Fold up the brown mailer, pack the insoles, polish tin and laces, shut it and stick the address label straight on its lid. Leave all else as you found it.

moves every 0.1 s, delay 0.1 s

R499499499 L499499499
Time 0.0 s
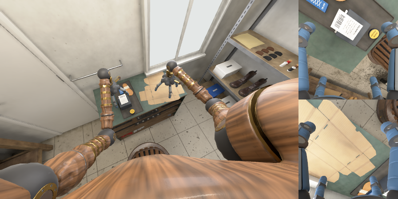C560 R547711404500600500403500478195t500390679i609500679m500609679r391500679e607646319 L427702374500600500597500522195t500610679i610500679m500390679r390500679e440666276

B500498501
B500493502
B499485504
B499478506
L503499499 B499471508
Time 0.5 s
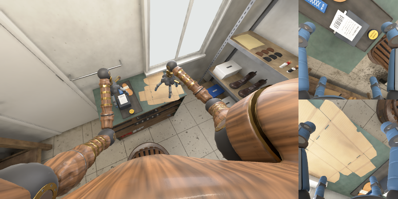C560 R548711404500600500403500478195t500390679i609500679m500609679r391500679e608645318 L428702374500600500597500522195t500610679i610500679m500390679r390500679e440666276

B498464509
B498458511
B498453513
B498449514
B498445515
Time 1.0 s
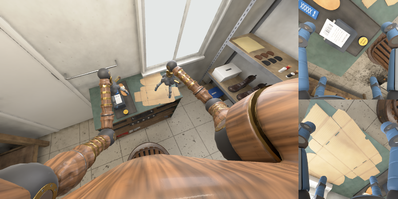C560 R547711404500600500403500478195t500390679i609500679m500609679r391500679e605645318 L427702374500600500597500522195t500610679i610500679m500390679r390500679e437666276

B498443516
B498440516
B498439516
B498438517
B498439517
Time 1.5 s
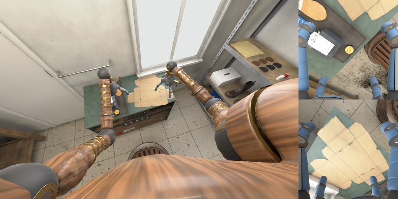C560 R547711404500600500403500478195t500390679i609500679m500609679r391500679e604645318 L427702374500600500597500522195t500610679i610500679m500390679r390500679e437666276

B498440516
B498443515
B498446515
B498450514
B498454512
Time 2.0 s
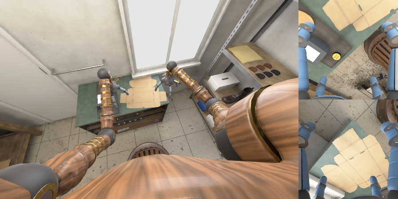C560 R546711404500600500403500478195t500390679i609500679m500609679r391500679e604645318 L427702374500600500597500522195t500610679i610500679m500390679r390500679e436666275

B498459511
B499465510
B499472508
B499479505
B499487504
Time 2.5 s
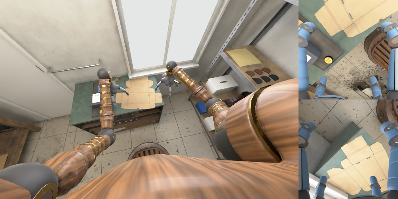C560 R546712404500600500403500478195t500390679i609500679m500609679r391500679e605645318 L426702374500600500597500522195t500610679i610500679m500390679r390500679e437666275

R499498498 B500494502
hold
hold
hold
hold
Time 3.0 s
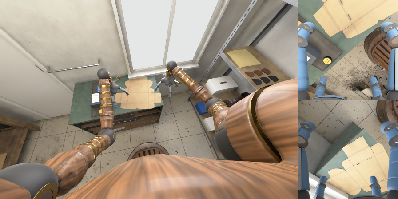C560 R547711404500600500403500478195t500390679i609500679m500609679r391500679e607645319 L427702374500600500597500522195t500610679i610500679m500390679r390500679e440666276

R484497502500493502500t500501500i499500500m500499500r501500500 Lt500499500i499500500m500501500r501500500
R465494505500485503500t500507500i494500500m500494500r506500500 Lt500493500i493500500m500507500r507500500
R453487508499480503500t500512500i488500500m500488500r512500500 Lt500488500i488500500m500512500r512500500
R448480508499478504500t500511500i489500500m500489500r511500500 Lt500489500i489500500m500511500r512500500
R449473508499479504500t500508500i489500500m500489500r511500500 Lt500492500i489500500m500511500r511500500
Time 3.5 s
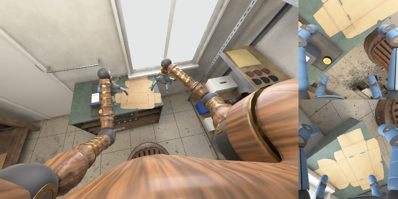C560 R531708407496600498411495455181t500400679i600500679m500600679r400500679e602642326 L427702374500600500597500522181t500601679i600500679m500400679r400500679e439666276

R453468508499480504500t500506500i489500500m500489500r511500500 L499499498t500494500i489500500m500511500r511500500
R461468506499483504500t500505500i489500500m500489500r511500500 Lt500495500i489500500m500511500r511500500
R470472504499487503500t500506500i489500500m500489500r511500500 Lt500494500i491500500m500509500r504500500
R483483501499493502500t500507500i489500500m500489500r511500500e490486515 Lt500493500i496500500m500504500r504500500
R494493500t500508500i489500500m500489500r511500500 Lt500492500i497500500m500503500r503500500
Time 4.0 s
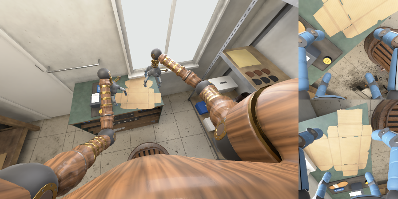C560 R510693411492599493430489430155t500410679i584500679m500585679r415500679e591631341 L427702374500600500597500522156t500590679i586500679m500414679r413500679e440666275

R500499499t500508500i496500500m500496500r504500500 Lt500497500i489500500m500511500r512500500
Rt500508500i496500500m500496500r504500500 Lt500502500i499500500m500501500r501500500
Rt500509500i497500500m500497500r503500500 Lt500499500i501500500m500499500r500500499
Rt500501500i493500500m500493500r507500500 Lr496500500
R499499498t500510500i478500498m500478498r522500498 L499499498
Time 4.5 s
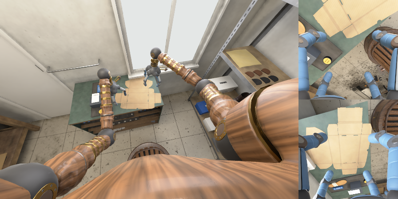C560 R510692411491599493430489430133t500423679i576500679m500576679r424500679e591630343 L427702374500600500597500522149t500586679i582500679m500418679r417500679e440666275

Rt500501500i500500499m500500499r500500499 L498499498
Rt500507499i495500499m500495499r505500499
R500499498t500498500i511500501m500511501r489500501
Rt500499500
hold
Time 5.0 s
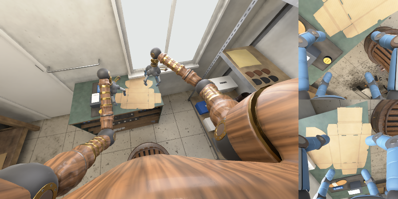C560 R510692411491599493430489430123t500427679i570500679m500570679r430500679e591630343 L427702373500600500597500522148t500584679i583500679m500417679r416500679e440666275

Ri503500500m500503500r497500500
hold
L501499499500501500500
L502498501501503500500
L503497503501504499500
L504497505501506499500
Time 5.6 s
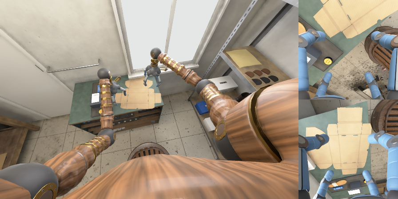C560 R510692411491599493430489430129t500426679i574500679m500574679r426500679e591630343 L428702374500600501598500519148t500584679i583500679m500417679r416500679e440666275

L506496506501508499500
L508495508502510499500
L509494509502511499500
L510493510502513499500e496495510
L511492511503515499500e494495510
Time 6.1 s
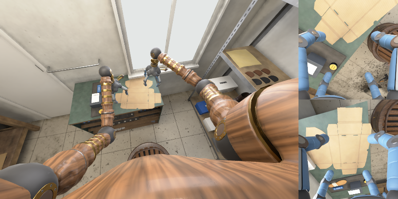C560 R510692411491599493430489430129t500426679i574500679m500574679r426500679e591630343 L432700379502600503600498502148t500584679i583500679m500417679r416500679e440665278

L512492512503516498500
L513492513503518498500
L514491514504519499500
L515490515504521499500e494492513
L516489515504522499500e492491514
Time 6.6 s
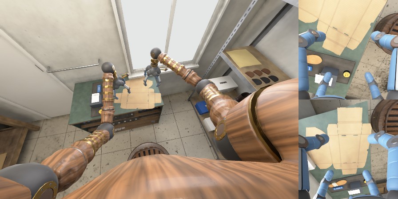C560 R510692410491599493430489430129t500426679i574500679m500574679r426500679e591630343 L440695387505600507595497468148t500584679i583500679m500417679r416500679e438662283

L515489515504523499500e493491514
L516489515505524499500e494491515
L517489514505525499500e494490515
L517488514505526500500e493489516
L516488514505527501500e492489516
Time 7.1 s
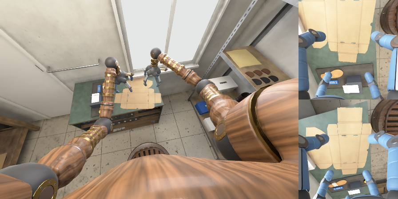C560 R510692410491599493430489430129t500426679i574500679m500574679r426500679e591630342 L449690396510599511570501428148t500584679i583500679m500417679r416500679e435658290

L516489513505528501500e492489516
L516490512505529501500e492488515
L515489512505529501500e491487515
L514490511505529501500e490487515
L512491509505529501500e489487514
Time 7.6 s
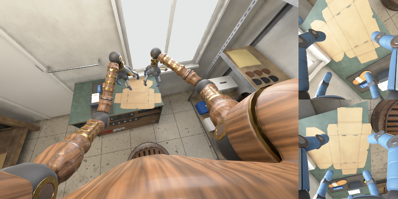C560 R510692410491599493430489430129t500426679i574500679m500574679r426500679e591630342 L458684404514598513521510403148t500584679i583500679m500417679r416500679e430652297

L511492508505530502500e489486514
L510494507505530502500e489485514
L509494506505530502500e488485514
L507495506505529502500e488485514
L505497505504529502500e488485514
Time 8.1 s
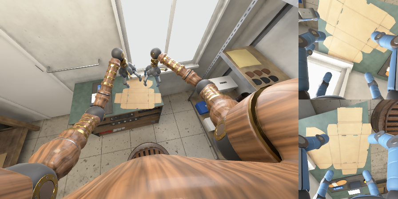C560 R510692410491599493430489430129t500426679i574500679m500574679r426500679e591630342 L464681409517598513464518408148t500584679i583500679m500417679r416500679e424646304

L502498504504529503500e488484513
L501498503504529503500e488484512
L499500502503528502500e487484511
L498501501503527502500e487484511
L495501501503526503500
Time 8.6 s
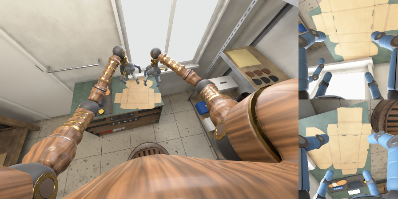C560 R510692410491599493430489430129t500426679i574500679m500574679r426500679e591630342 L465681411518598510421520443148t500584679i583500679m500417679r416500679e417638309

L493502500502526503500e488483510
L492503499502525502500e486482510
L489504499501524502500e487484508
L488505498501523502500e489485508
L487504499501522502500e489485507
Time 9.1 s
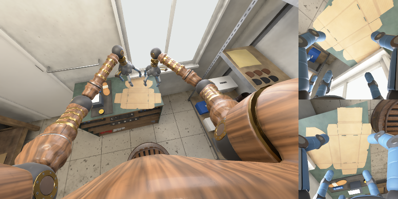C560 R510692410491599493430489430129t500426679i574500679m500574679r426500679e591630342 L461683412516599505402516487148t500584679i583500679m500417679r416500679e409631313

L486504498501521502500e489484507
L485505497501520501500e489485507
L485505497500519501500e491486505
L484505497500518501500e493487506
L483504497500517501500e492487505
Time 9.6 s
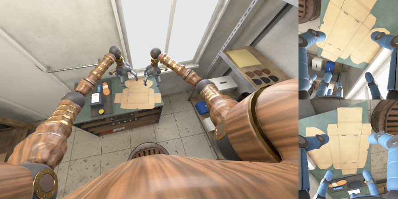C560 R510692410491599493430489430129t500426679i574500679m500574679r426500679e591630342 L454687411513599500404513527148t500584679i583500679m500417679r416500679e402624315

L483504497500515501500e492487505
L484504497500514501500e494488504
L484504497500513501500e495489504
L484503497500512501500e495490504
L485502497500511501500e496491504
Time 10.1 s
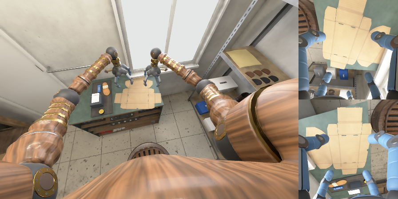C560 R510692410491599493430489430129t500426679i574500679m500574679r426500679e591630342 L444690410511599496416511552148t500584679i583500679m500417679r416500679e397618315

L487502497500509501500e497491504
L488502497499508500500e499492503
L489502497499507500500e500493503
L491501497500506500500e499494503
L492500497500505500500e500495503
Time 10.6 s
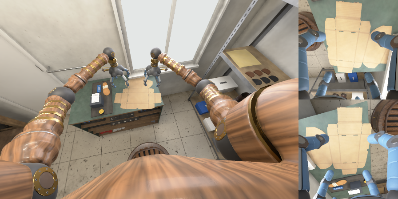C560 R510692410491599493430489430129t500426679i574500679m500574679r426500679e591630342 L438692409509599494425511565148t500584679i583500679m500417679r416500679e393615316

L494500497500504500500e501496503
L496500498500503500500
L497500499
hold
L500499498
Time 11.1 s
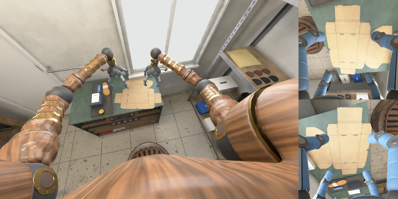C560 R510692410491599493430489430129t500426679i574500679m500574679r426500679e591630342 L435692409509599493429511570148t500584679i583500679m500417679r416500679e391613315

hold
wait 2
R500501498 L500501499
R500505499e496505503 L500506499e505504504
R500511499e496511503 L500511498e504511504
R500517499e497516503 L500516498e504517503
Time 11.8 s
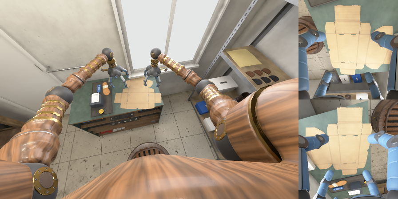C560 R510692410491599493430489430129t500426679i574500679m500574679r426500679e591629342 L435692409509599493429511570148t500584679i583500679m500417679r416500679e391612316

R500521499e496519502 L500521499e505519503
R500525498e496521501 L500525499e507521503
R500522498e496519502 L500522498e506520503
R500519499e496518503 L500519498e505518503
R500518499e496518503 L500518499e504518504
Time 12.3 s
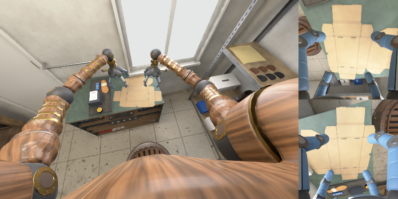C560 R510694410491599493430489430129t500426679i574500679m500574679r426500679e591630342 L435694408509599493429512570148t500584679i583500679m500417679r416500679e392613315

R500519498e497519503 L500519499e505519504
R500518499e497519503 L500518499e504519503
R500518499e496519503 L500518498e504520503
R500520499e496519502 L500519498e505520503
R500519499e497518502 L500519498e505519503
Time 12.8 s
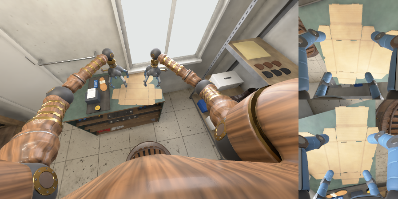C560 R510694410491599493430489430129t500426679i574500679m500574679r426500679e591629342 L435694409509599493429511570148t500584679i583500679m500417679r416500679e392612316

R500519498e497518503 L500519499e505518504
R500519498e497519503 L500519499e504519504
R500520499e496520502 L500520499e505520503
R500518499e496518502 L500518499e504519503
R500518499e497518503 L500518498e504518503
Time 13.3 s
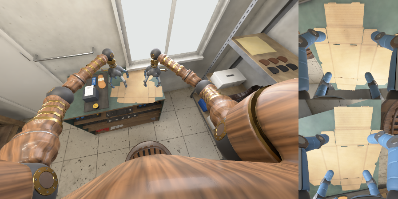C560 R510694410491599493430489430129t500426679i574500679m500574679r426500679e591630342 L435694409509599493429511570148t500584679i583500679m500417679r416500679e392613316

R500518499e497518503 L500518498e504519503
R500519499e497519502 L500520499e505519503
R500518499e497518502 L500519499e504518503
R500516499e497518503 L500516499e503518503
R500512499e498516504 L500511499e502516503
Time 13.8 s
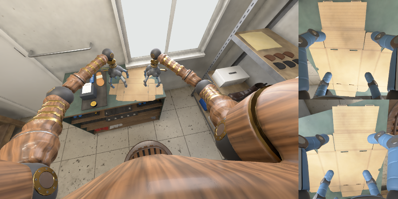C560 R510693410491599493430489430129t500426679i574500679m500574679r426500679e591630342 L435693409509599493429511570148t500584679i583500679m500417679r416500679e392613316

R500507498e497509503 L500506498e503510503
hold
R500499499
hold
hold
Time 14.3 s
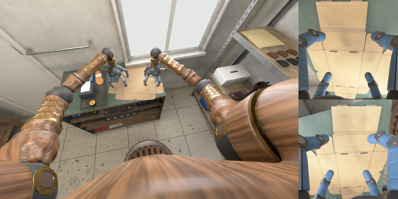C560 R510692410491599493430489430129t500426679i574500679m500574679r426500679e591630343 L435692409509599493429511570148t500584679i583500679m500417679r416500679e391613316

R498513500 L501513500
R497526500 L502526501500501501500
R498528499500499499500 L502527500
R500521499 L500520499
R500515499501500500500 L499515498
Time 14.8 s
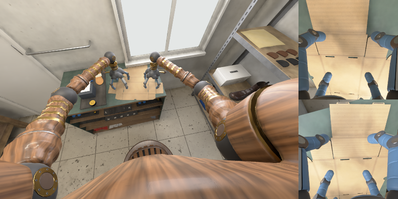C560 R509702411492599492430489429129t500426679i574500679m500575679r425500679e589632341 L436702409508599492430511570148t500584679i583500679m500417679r416500679e395616316

R500511498 L500511498
R500506498 L500506498
hold
Lt500499500
L500502499
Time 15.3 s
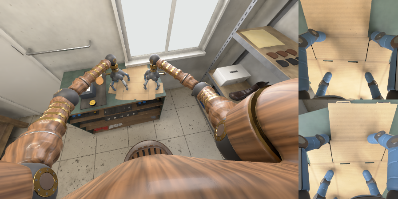C560 R509706411492600494430490429129t500426679i574500679m500575679r425500679e588634341 L436705410507600494430510570148t500584679i583500679m500417679r416500679e396618316

Rt500499500
hold
L500502498
R500502499
R501502498 L501503497
R503502493499499501500 L504503489499498498500
R506502488499497501500 L507502479499496498500
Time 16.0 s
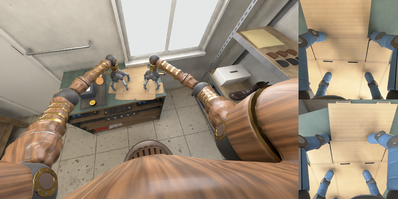C560 R509706411493600494430491429129t500426679i574500679m500575679r425500679e588634341 L436706409507600495429509570148t500585679i583500679m500417679r416500679e396618316

R509502483498496501500t500499501 L510501470498495498500
R511502480498495501500 L512501466498495498500
R511502479498495501500 L513500465498495498500t500496501
R511502479498495502500t500501500 L513500465498494499500
R511502479497495501500 L513501466498494499500t500496500
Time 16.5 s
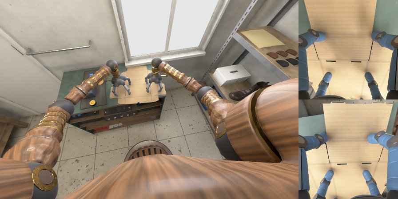C560 R514706402493600495437492423132t500423679i574500679m500575679r425500679e594637335 L442705394508600496423509563148t500585679i583500679m500417679r416500679e388626305

R511502479497495501500t500502500 L512501465498495499500
R510502479498495501500t500502500 L512501465498495499500
R510502479498495501500t500503500 L512501466498494499500
R510502481497496501500 L511500470498495499500
R508502485497497501500t500503500 L509501475498496499500
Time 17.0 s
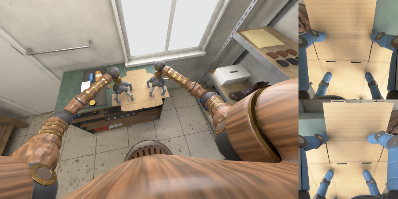C560 R520706392494600494446491417131t500424679i574500679m500575679r425500679e602641328 L448706376508600496417509555146t500583679i583500679m500417679r416500679e385636293

R504502490t500503500 L505501485t500499500
Lt500500501
R500502498498500500500
hold
R499499498t500503501 L501500500
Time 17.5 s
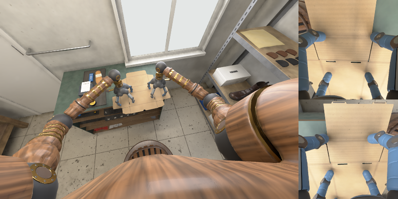C560 R521706390494600493448491415129t500425678i574500679m500575679r425500679e604642326 L450706372508600496416509553146t500582679i583500679m500417679r416500679e384639289

R495489500497501502500 L502492507499500498500t500501500
R490479502 L503486516499499498500
R484480493505500501500t500499500 L508493527501499503500
R477487479513500500500t500498500 L515506533503500507500
R473492466517501499500 L513511522504501506500
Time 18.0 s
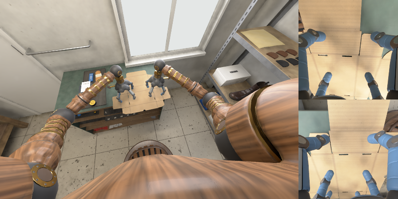C560 R516699388493600497447494415127t500427679i574500679m500575679r425500679e603641327 L453703380506600496415507552147t500583679i583500679m500417679r416500679e387635295

R472493458517501499500 L505510508503501504500
R477494455516500500500 L500509500
R484495455516500501500 L499508499
R491495452516500502500 L499508499
R496495450516500503500 L500508499
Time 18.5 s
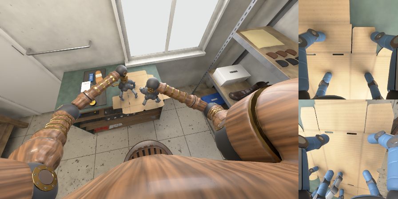C560 R504696367492595529446521418129t500426679i574500679m500575679r425500679e605651314 L455707386501600500415501553146t500583679i583500679m500417679r416499679e392634302

R498496454516500504500 Lt500501499r500501500
R499499461515500504500
R500507474515500503500
R501517486515500503500 Lr500501501
R501525492514500503500 Lt500500501
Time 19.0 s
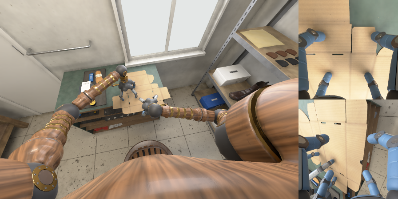C560 R504697348486579560443543430129t500426679i574500679m500575679r425500679e617650304 L455707386501600499415501553147t500584678i584500678m500417679r417499678e392634303

R501528495511500503500e507499494
R500518497506499501500e503501495 Li499501501
R500506499e501501499 Lr499502501
Re500500501
Li498501501
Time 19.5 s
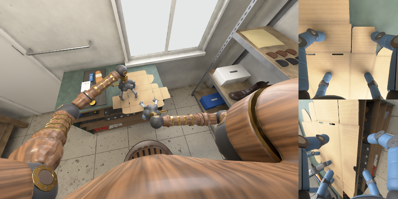C560 R504705347483572568443549434129t500426679i575500679m500575679r425500679e619649302 L455706386501600500415501553147t500584679i584500679m500417679r417499678e392633303

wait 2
R499500500
Lr498502501
R500500500 Lt500500499m500500499
R500500500
hold
Li497501501
R498502507 Lm500500501
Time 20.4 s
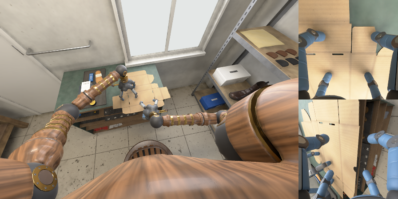C560 R504705347483572567443549434129t500426679i575500679m500575679r425500679e619649302 L455706386501600500415501553147t500584678i584500679m500417678r417500679e392634303

R495508519 Lt500500501r498502502
R493510526 L499509499
R494507524
R497499514e497502500 Lr497503501
R499489501e501501498 L499509498499499500500
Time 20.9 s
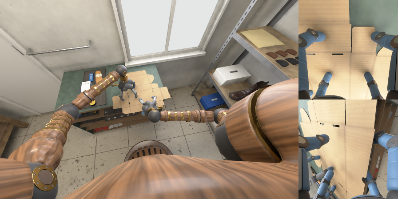C560 R501708357484572567443549434129t500426679i575500679m500575679r425500679e616650305 L455706386501600500415501553147t500584679i584499679m500417679r417499680e392634303

R501480495 Lr497503500
R501475497498500500500 Lr497503500
R499474505494501499500
R497474512489501497500 Li497501502
R495476518485500496500e480505511
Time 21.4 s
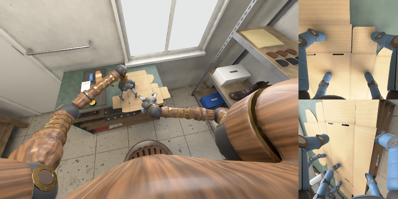C560 R501697358485576563443545431131t500426679i575501679m502576679r425500679e616649306 L454706386501600499415501553147t500584679i583500678m500417679r416500679e392634303

R494481524483500496500m497498499e475506514 Lr497503500
R493488528483500496500i498498499m496497499e471504520
R492494530482500497500i497498499m495495499 Lm501499500
R491499532483500497500m493495500
R491505533485501497500i496498500m493495500 Li499502501r499499500
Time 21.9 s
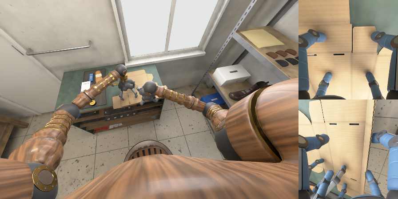C560 R498692371491593535447525419131t500426679i577500678m504577678r425500679e603651315 L454706386501600498415502552147t500584679i582499679m500417679r414504679e392633303

R492509531487501497500i496498500m492495500
R493512526489501498500m491494500 Li501503500r501496500
R497506513492501499500m491494500
R502492494495501499500m491494500 Lr502495501
R505477481496501499500i500501501m493494500 Li502503500r502495501
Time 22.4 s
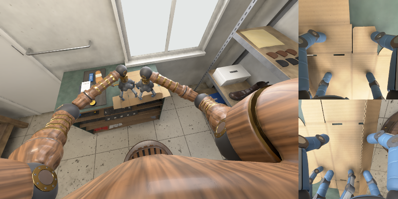C560 R496695381496599513448509415130t500426679i573498678m499576679r425500679e591646328 L455707386500600499414501551147t500583679i582499679m500416679r414503678e393634302

R505465478495501499500e508481517 Lt500500499r503494501
R504460486493501498500i502501500m498496500e512459537 Li502504500
R501459500493501498500i501501500m503500501e510444547 Li503504501r504494502
R497462513494501498500m505503501e504440547 Li503504501
R495467524494500498500m505504500e499441541 Lt500500501i503504501
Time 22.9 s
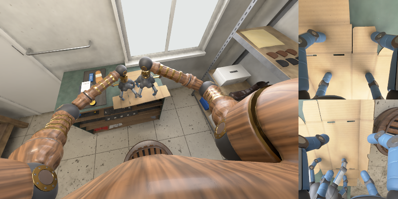C560 R497675375498600503448502415126t500426679i574500679m496571679r425500679e595631341 L455706386501600499414501551147t500583678i582499679m500416679r415501679e392634302

R495477522e496455528 Lr504495501
R498489511498501500500e498479512 Li503505501
Re500495503
Li504505501
L500509497r504495501
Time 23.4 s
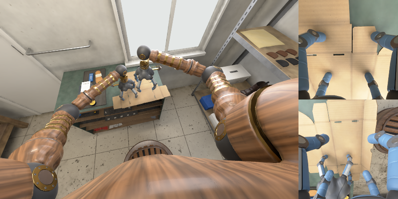C560 R496667381499600498447498415129t500426679i575500679m500575679r425500679e595613353 L455706386501600500414501551148t500584679i582500679m500416679r416500679e392634302

R499500500 L500509496
L500509495500503500500r504496501
L500509494500504500500
L501509493499505499500i505505500r505497500
L501509493499505499500i506505500
L501509494500504500500i506504500
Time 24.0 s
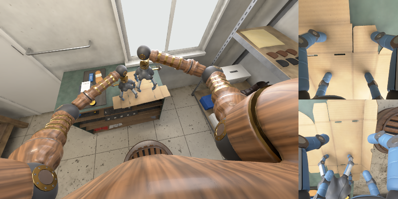C560 R496668381499600498447498415129t500426679i575500679m500575679r425500679e595612353 L455706385501600499415501553147t500583679i582501679m500416679r416500679e392634302

Li506503500
L500509495i506502500
L499509495500502499500r504497501
Li506501500
hold
